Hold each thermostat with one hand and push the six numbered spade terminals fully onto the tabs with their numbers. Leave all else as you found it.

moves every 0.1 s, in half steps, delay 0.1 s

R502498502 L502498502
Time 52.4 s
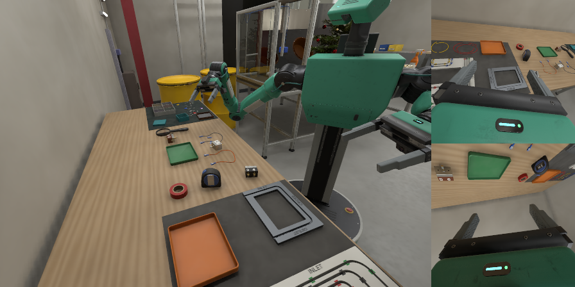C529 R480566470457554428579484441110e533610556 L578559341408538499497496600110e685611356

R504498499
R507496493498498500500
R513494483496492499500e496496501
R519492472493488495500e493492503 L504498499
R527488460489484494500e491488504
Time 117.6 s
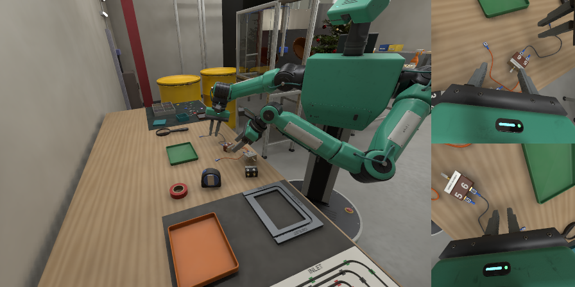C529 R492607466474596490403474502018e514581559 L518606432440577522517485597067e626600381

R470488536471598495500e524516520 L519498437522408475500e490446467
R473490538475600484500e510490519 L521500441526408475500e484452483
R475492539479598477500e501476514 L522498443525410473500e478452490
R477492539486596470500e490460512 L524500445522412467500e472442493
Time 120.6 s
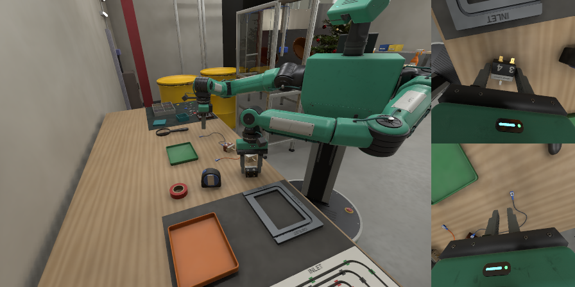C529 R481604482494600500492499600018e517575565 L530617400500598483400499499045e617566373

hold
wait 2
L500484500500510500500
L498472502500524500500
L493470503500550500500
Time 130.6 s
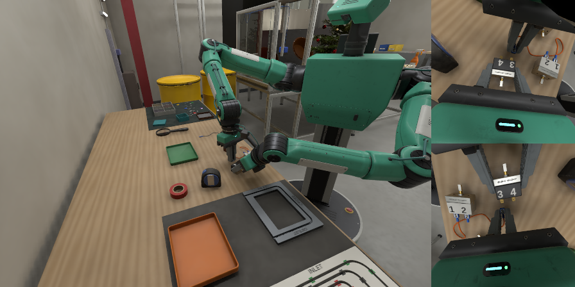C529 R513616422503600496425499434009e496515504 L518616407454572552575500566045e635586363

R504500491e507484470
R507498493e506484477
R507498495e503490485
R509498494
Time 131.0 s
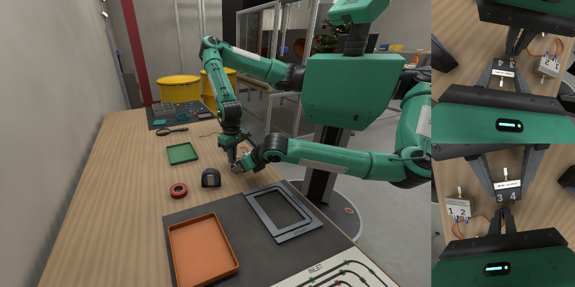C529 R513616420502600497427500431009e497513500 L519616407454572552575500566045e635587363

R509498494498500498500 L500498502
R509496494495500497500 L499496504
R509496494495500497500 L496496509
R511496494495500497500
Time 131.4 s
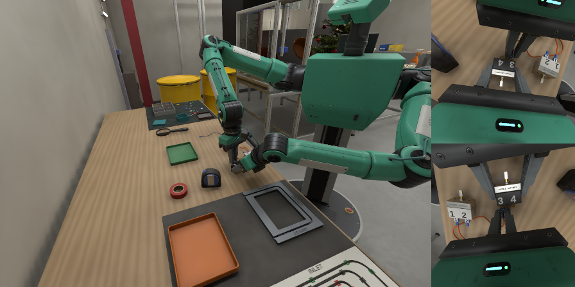C529 R514616419503600496427500432009e497512499 L519616407454572552575500566045e635586363

R507496497500500498500 L499498506
R504496499502500502510 L502498502
R502496502502498502504
hold
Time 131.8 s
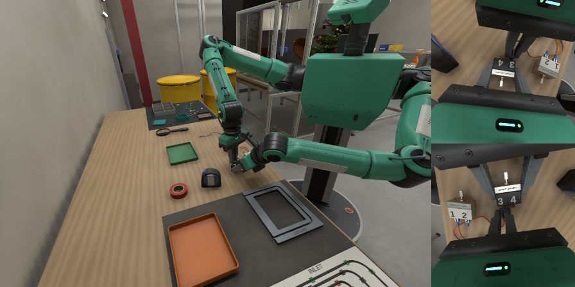C529 R514616419503600497427500432019e497512498 L518616407454572552575500566045e635586363

hold
hold
hold
hold
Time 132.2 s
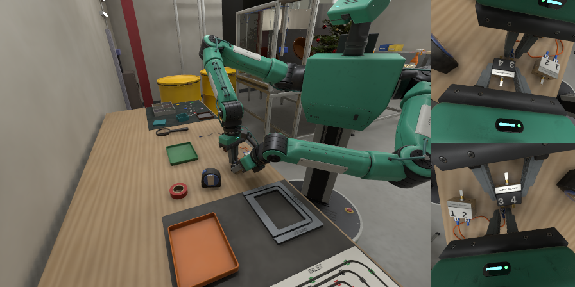C529 R514616419503600497427500431013e497512498 L518616407454572552575500566045e635586363

hold
hold
hold
L504496501
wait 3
R496500509500504502500
R489502516502506502500
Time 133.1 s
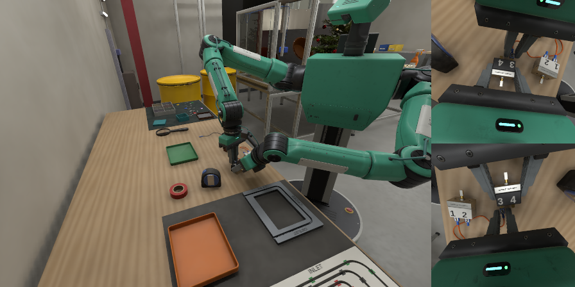C529 R514616419503600497427500431013e497512498 L519616407454572552575500566045e635586363

R492502514502506502500
hold
hold
hold
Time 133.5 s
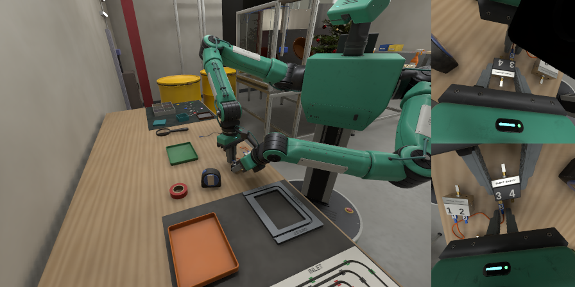C529 R513617421502600498425500434013e497512500 L519616407454572552575500566045e635586363

R502498500500500500487
hold
hold
hold
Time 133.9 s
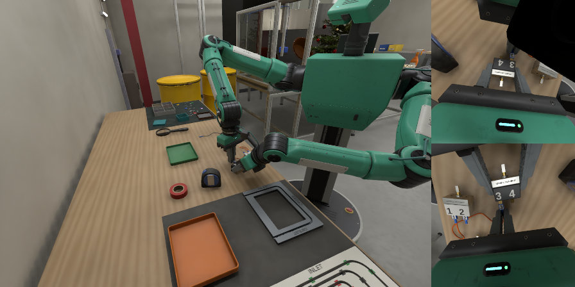C529 R513617421502600498425500434004e497512500 L519616407454572552575500566045e635586363

R504498499498500498500 L501496504
R507498495495500497500 L497496507
R512498490493500495500 L494496511
R516498487493500495500 L491496516
R519498484 L490496520
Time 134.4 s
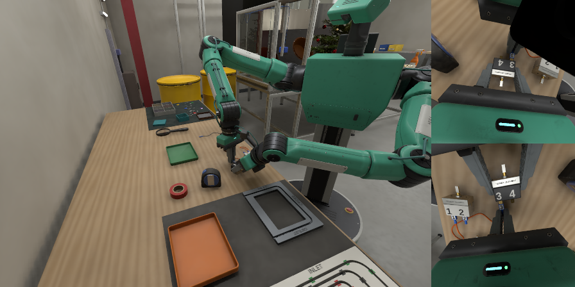C529 R513617421503600497425500434004e497513501 L518616407455573552575500566045e635586363

R519496484 L488496523
R517496484495498497500 L488496523
R516496487
R513496491498498498500 L495496517
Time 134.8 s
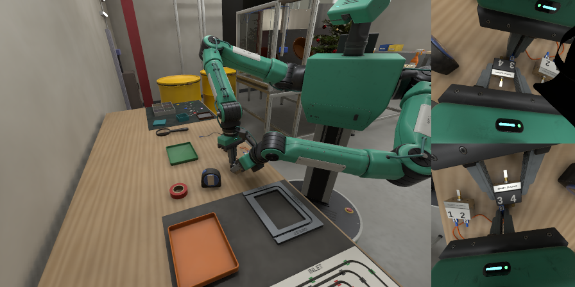C529 R514617420503600496425500434004e497513499 L518616407455573551575500566045e634585363

R506494499502498502500 L503496506
R500494502503498504500 L508498500
R497496507
R494498509 L506500499
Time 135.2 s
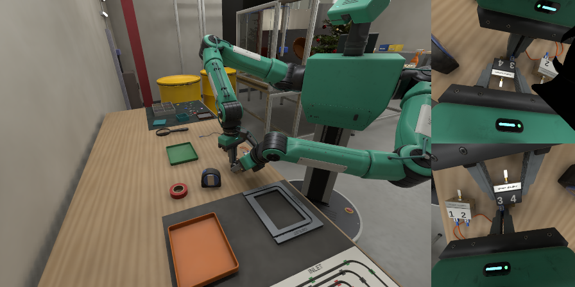C529 R514617420502600498425500433004e497512498 L518615407453572552575500566045e635586363

hold
hold
hold
R502498500502500502511
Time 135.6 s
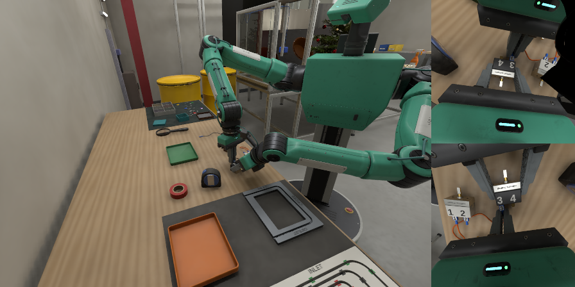C529 R513617420503600497426500433004e497512500 L518616408453571552575500567045e635587363

R504498497
hold
R504496499
hold
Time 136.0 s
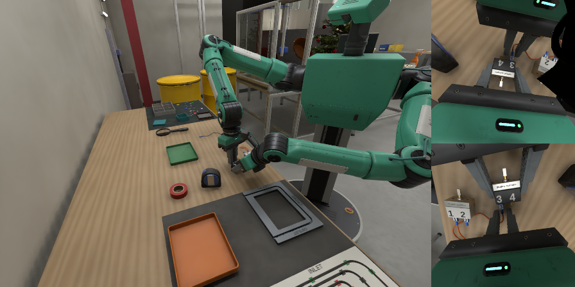C529 R514617420502600498426500433015e497512498 L519616407454572552575500566045e635586363

hold
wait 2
R496480509500504502500
R486464521499512504500
R472460544492532512500
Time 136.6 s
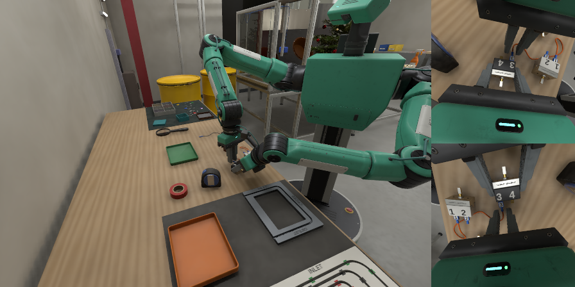C529 R513614421501600498424500435015e497511499 L518616407454572552575500566045e635586363

R459470565487552519500
R448484581480574522500e507518613
R442496590476588523503e506546627
R444502590475588517500e509574631
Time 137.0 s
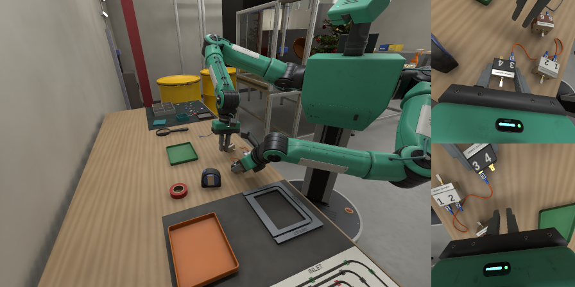C529 R503609435485598489405483473015e499511519 L519616407454572552575500566045e635586363

R447500585475582509500
R457500573480568504500
R472500554488550500500
R481500538492536500500
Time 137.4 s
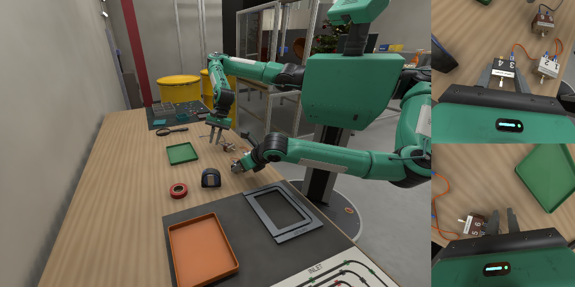C529 R493610451472595485407477528018e502532547 L518616407454572552575500566045e635586363

R484500534493530497500e527664544
R484502536493530495500e532636531 L502498502
R481502540493530497500e533586524
R480498543493534495500e531558523
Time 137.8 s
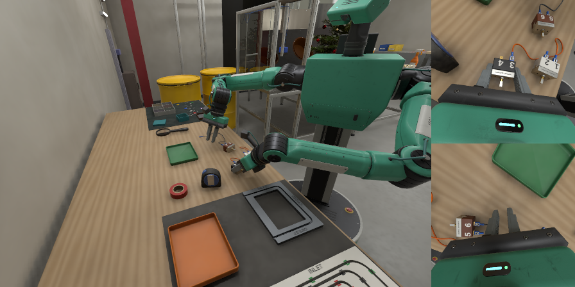C529 R489610457472595486415482550018e508564557 L518616407454572552575500566045e635586362

R468502567491558485500e542570527
R454504592490582478500e552582527
R451506605494594471500e544568518
R456506602498592468500e528524519
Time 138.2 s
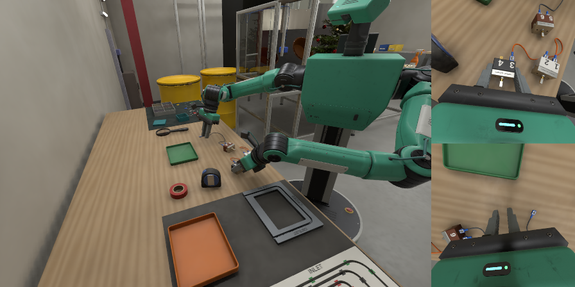C529 R482611472478597491445495584018e517580563 L519616407454572552575500566045e635586363

R467504582503574471500e510486519
R477500561504554479500e499464518
R488496533504530489500e494470509
hold
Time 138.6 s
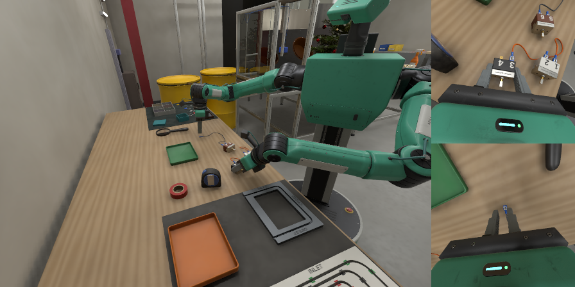C529 R475612488494600499491500600018e521582567 L519616407454572552575500566045e635586363

hold
R502498500500500500500
R502500502
R513518502500496500500
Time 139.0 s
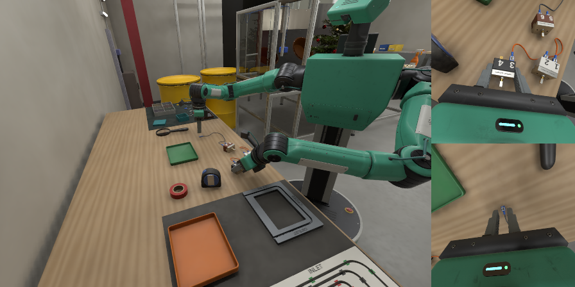C529 R475612488495600500492500600018e521580568 L519616407454572552575500566045e635586362

R521534502500492500500
R518536501
R510528500
R504514501
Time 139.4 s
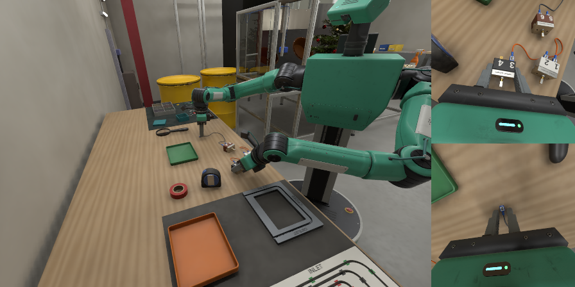C529 R478619488495600500489500599018e523583569 L519616407454572552575500566045e635586362

hold
hold
R502500502500500500482
hold
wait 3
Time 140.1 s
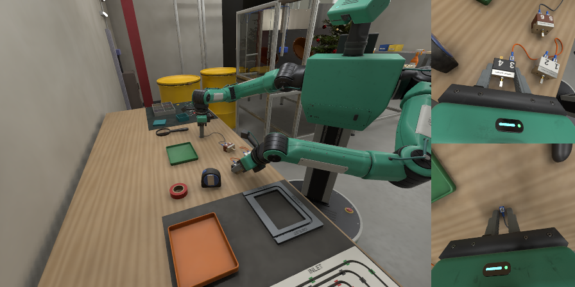C529 R478620489495600500489499599014e524583569 L519616407454572552575500566045e635586363

hold
hold
hold
R504480497500496500500
R506460487500488500500
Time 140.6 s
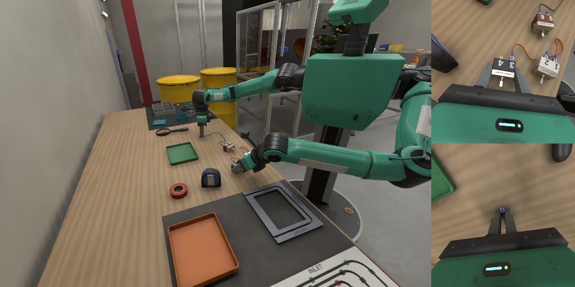C529 R478620488495600500489500599009e524583569 L519616407454572552575500566045e635586363

R508454458500466502500
R511460429500442502500e441422467
R516474403502420500500
R522484390500408500500
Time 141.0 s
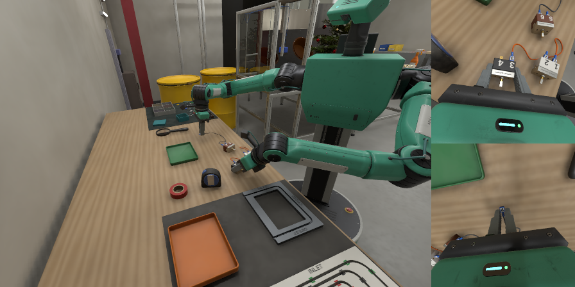C529 R479612478495600499459499591009e517575565 L519616407454572552575500566045e635586363

R529492387498402500500
R536492389498398500500e441316405
R545494392500398500500e454334385
R551498395498400500500e466380376
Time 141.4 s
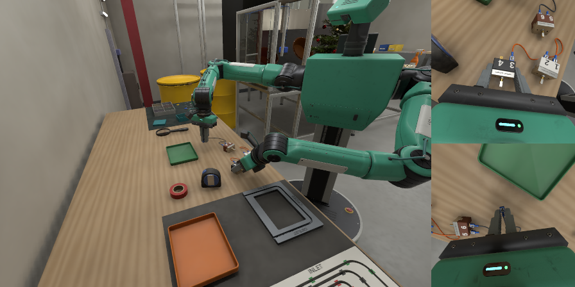C529 R484611455497600497409499542009e502541550 L518616407454572552575500566045e635586362

R560502397498400500500e474414377
R567502402498400500500e481440379
R572502407498402498500e486460385
R571506413498412498500e490476394
